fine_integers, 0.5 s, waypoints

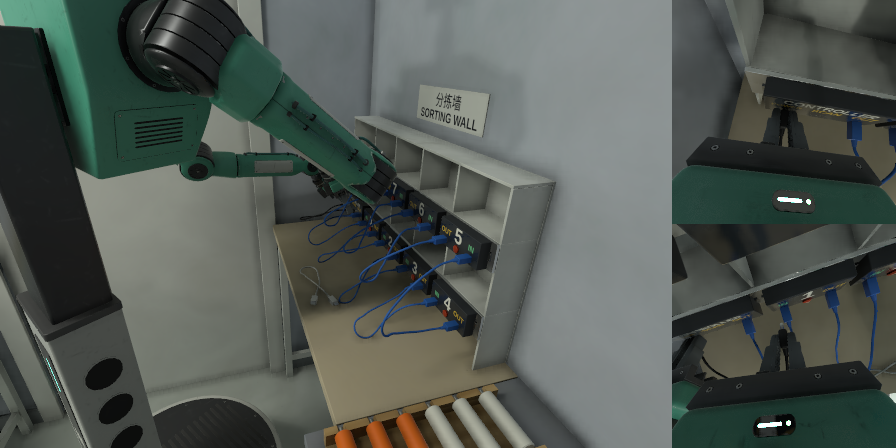R 648 -94 153, 31 -28 -91, -67 -74 0, 12. L 778 21 108, 55 -37 -75, -56 -83 0, 12. Base. Camera -240 -762 605, 71 57 -42, 63 -77 1
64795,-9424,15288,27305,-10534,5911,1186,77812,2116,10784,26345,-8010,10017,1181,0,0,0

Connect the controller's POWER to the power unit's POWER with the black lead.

64804,-9402,15267,27307,-10531,5910,0,77731,2218,10954,26351,-8015,9995,2581,-32,20,8
